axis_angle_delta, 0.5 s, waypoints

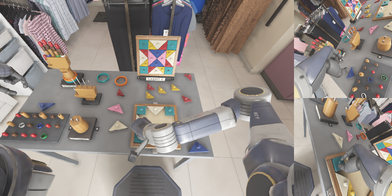R 299 45 40, 0 0 -100, 73 68 -1, 2, tips 15 34 125, 16 58 126, 7 45 63, -10 42 56, -22 42 51. L 411 528 221, 0 0 -100, -82 58 0, 14, tips 15 -27 124, 15 -68 125, 7 -44 74, -10 -40 66, -21 -39 59. Base. Head 2 55. Camera 105 4 618, 57 2 -82, 3 -100 0

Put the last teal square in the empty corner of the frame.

right position: -0.1 0.1 -0.5; gripper: 0.0; thumb: 0.0 -0.1 0.0; index: 0.0 0.1 0.0; middle: 0.0 0.0 0.0; ring: 0.1 -0.1 0.1; little: 0.1 -0.1 0.0
left position: 0.0 0.0 0.0; thumb: 0.0 0.0 0.0; index: 0.0 0.0 0.0; middle: 0.0 0.0 0.0; ring: 0.0 0.0 0.0; little: 0.0 0.0 -0.1
base: 0.0 0.0 0.0
